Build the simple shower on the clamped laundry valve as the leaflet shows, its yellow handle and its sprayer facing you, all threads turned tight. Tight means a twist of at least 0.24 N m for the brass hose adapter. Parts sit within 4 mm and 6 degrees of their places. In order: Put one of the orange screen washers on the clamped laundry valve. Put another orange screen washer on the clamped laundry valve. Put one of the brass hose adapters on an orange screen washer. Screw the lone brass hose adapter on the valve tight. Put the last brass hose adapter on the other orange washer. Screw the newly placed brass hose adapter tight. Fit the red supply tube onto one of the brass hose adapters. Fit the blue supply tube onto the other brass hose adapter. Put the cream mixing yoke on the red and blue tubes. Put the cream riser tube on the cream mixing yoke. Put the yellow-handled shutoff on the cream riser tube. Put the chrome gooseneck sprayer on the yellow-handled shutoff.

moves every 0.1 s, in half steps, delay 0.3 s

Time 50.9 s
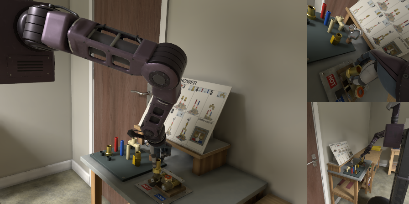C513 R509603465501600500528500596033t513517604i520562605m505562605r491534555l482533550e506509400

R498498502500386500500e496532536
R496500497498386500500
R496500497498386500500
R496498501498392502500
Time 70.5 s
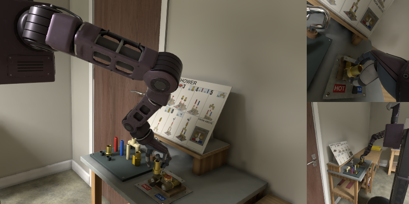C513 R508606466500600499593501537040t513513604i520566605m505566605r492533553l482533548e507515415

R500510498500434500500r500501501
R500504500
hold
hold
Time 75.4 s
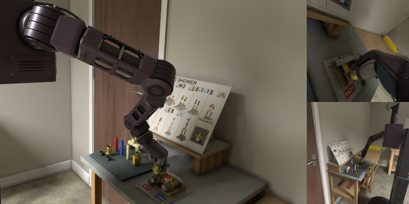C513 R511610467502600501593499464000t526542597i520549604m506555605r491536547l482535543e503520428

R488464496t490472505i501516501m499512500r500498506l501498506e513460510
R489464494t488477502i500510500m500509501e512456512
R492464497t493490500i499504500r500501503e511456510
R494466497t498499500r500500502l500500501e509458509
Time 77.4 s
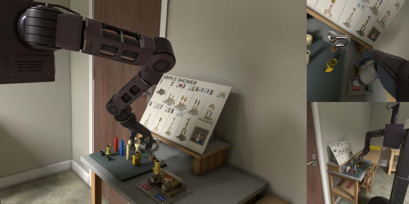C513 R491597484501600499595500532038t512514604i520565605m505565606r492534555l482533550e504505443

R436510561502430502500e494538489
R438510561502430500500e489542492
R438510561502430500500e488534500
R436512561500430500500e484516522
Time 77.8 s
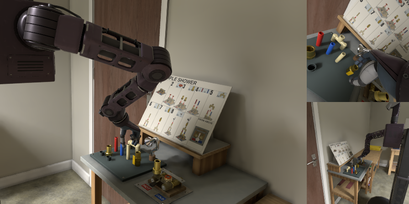C513 R479599496500600499569500572038t512514604i520565605m505565606r492534555l482533550e502512443

R436512561500430502500e479500543
R438514561500430502500e477500545
R442516558500432502500e474510540
R455522544502450500500e473524528
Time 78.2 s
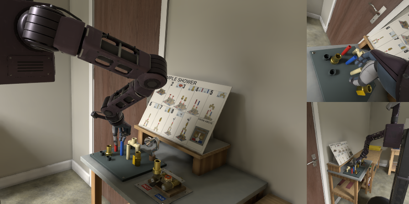C513 R467601507501600500529500596038t512514604i520565605m505565606r492534555l482533550e500518445

R469524528502468500500e477526517
R484518512
hold
R498502500500500500500
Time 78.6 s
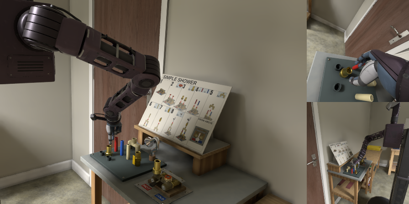C513 R457605518500600500489500599038t512514604i520565605m505565606r492534555l482533550e495519453

R498500500
hold
R498506500
R498518500e494526489
R498528498e490536484
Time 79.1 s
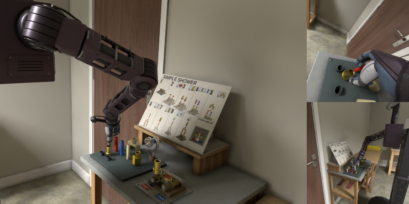C513 R456606519500600500485500599038t512514604i520565605m505565606r492534555l482533550e493521454

R498530498e490536484
R498526498e490530488
R498522500e492524489
R498516500e493518493
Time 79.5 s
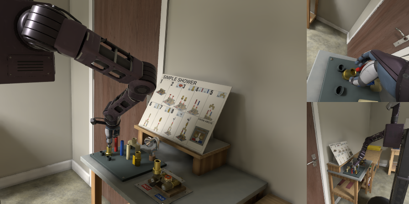C513 R456609519500600500485500599038t512514604i520565605m505565606r492534555l482533550e492525452

R498510500e495512495
R498506500
hold
hold
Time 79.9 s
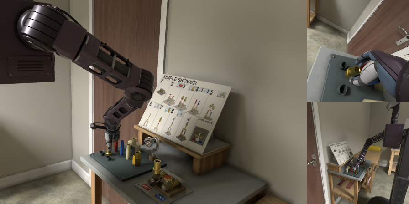C513 R456614518500600500485500599038t512514604i520565605m505565606r492534555l482533550e490530451

hold
Rt500505500i500495500m500494500
hold
Ri500495500m500494500
Rt500504500i500495500m500494500
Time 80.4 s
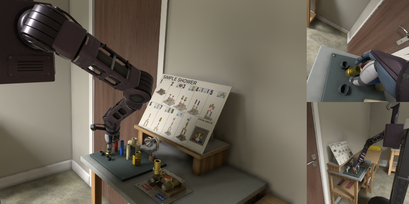C513 R456615518500600500485500599038t512514604i520564605m505565606r492534555l482533550e490531450

Rt500504500i500495500m500494500
Rt500504500i500495500m500494500
Rt500504500i500495500m500494500
Rt500499500i500495500m500499499
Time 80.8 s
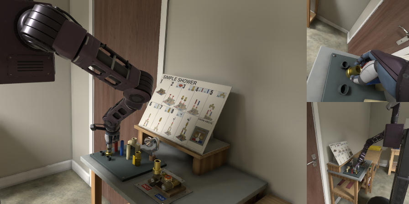C513 R456615518500600500485500599025t512520604i520558605m505557606r492534555l482533550e490531450

Rt500501500i500499500m500498499
Rt501509498i499497499m500495498r500500499l500500499
Rt502516496i499495498m499493498r500500497l501500498
hold
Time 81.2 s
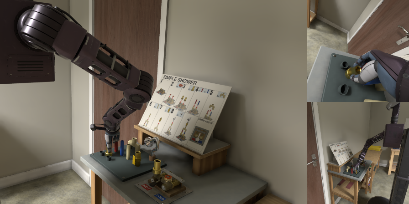C513 R456615518500600500485500599020t512520605i520553606m505553606r492534555l482533550e490531450

R500492500t501514496i499493498m500493497l501500498
R500480498r500500498l501500498
R512462488500492500500r500500498
R529450470500476500500r500500498l500500498
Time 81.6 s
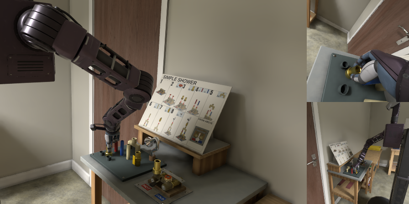C513 R456615518500600500485500599017t513523604i520553605m505552606r492534553l482533548e490531450

R553446447500460500500t500514496r500500498l500500498
R572450426500448500500t501516496i499492498m499492497r500500498
R577458423500448500500t501518495i499491497m499491497r500500498l500500498
R567468433498456500500t501519494m499491496r500501498l500501498
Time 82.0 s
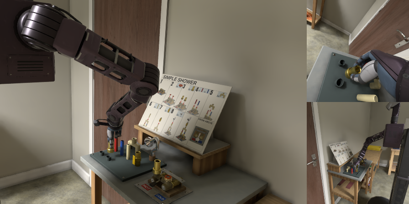C513 R460607515500600500475500597017t513523604i520553605m506552605r492534551l483533546e494525449

R553474447498464500500
R546478454500468500500i498491497e512454490
R555474446500462500500e521472459
R572470424498450500500t502518494r500501499l500501499e526476439
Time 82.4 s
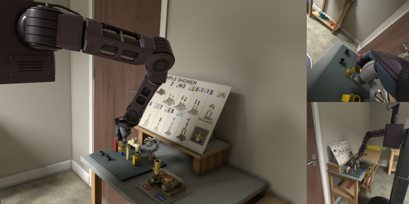C513 R474600500500600501446500584017t512523604i520553605m505552606r492534548l482533544e503505445

R587464408496442499500e523472431
R589460407498440500500e520482426
R591460409498440500500e516500424
R591464409500438500500e512516425
